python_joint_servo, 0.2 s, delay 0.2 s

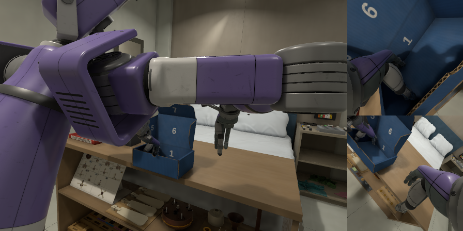R joints 146 82 -122 122 79 -55 23, 452 -295 982, -8 -3 -100, 94 34 -8, 68, tips 15 5 125, 21 88 125, 4 88 125, -12 89 122. L joints 116 23 -122 94 43 -59 79, 569 87 821, 2 26 -97, -98 19 3, 88, tips 15 5 124, 21 -98 127, 4 -99 125, -12 -99 122. Torso joints 426. Base. Camera -211 -473 1192, 86 48 -15, 49 -87 6
right.servo_j([2.541, 1.429, -2.137, 2.131, 1.385, -0.955, 0.406])
right.gripper.move(0.068)
right.move_thumb(0.015, 0.005, 0.125)
right.move_index(0.021, 0.088, 0.125)
right.move_middle(0.004, 0.088, 0.125)
right.move_ring(-0.012, 0.089, 0.122)
left.servo_j([2.020, 0.410, -2.125, 1.642, 0.742, -1.037, 1.380])
left.gripper.move(0.088)
left.move_thumb(0.015, 0.005, 0.124)
left.move_index(0.021, -0.098, 0.127)
left.move_middle(0.004, -0.099, 0.125)
left.move_ring(-0.012, -0.099, 0.122)
torso.move(0.426)
base.move(0.000, 0.000, 0.000)

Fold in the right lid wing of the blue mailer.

right.servo_j([2.538, 1.428, -2.140, 2.130, 1.383, -0.950, 0.407])
right.move_ring(-0.012, 0.089, 0.121)
left.servo_j([2.036, 0.504, -2.167, 1.501, 0.804, -0.847, 1.209])
left.move_index(0.021, -0.101, 0.125)
left.move_middle(0.004, -0.098, 0.125)
torso.move(0.427)
